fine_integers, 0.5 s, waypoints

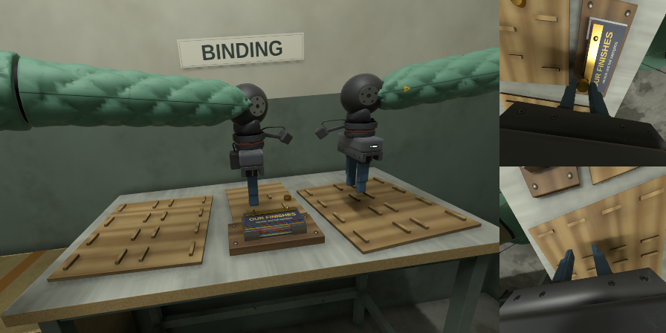R 608 -274 97, 0 0 -100, 97 -26 0, 34. L 671 -30 95, 1 0 -100, -95 32 -1, 23. Camera 201 148 331, 89 -33 -30, -37 -93 -7
60784,-27438,9676,24926,19115,66,3412,67060,-2966,9475,-18274,25480,-53,2307

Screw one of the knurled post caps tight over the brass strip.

60809,-27449,9657,24886,19079,43,3412,66299,-2544,9131,-18003,25739,70,1639
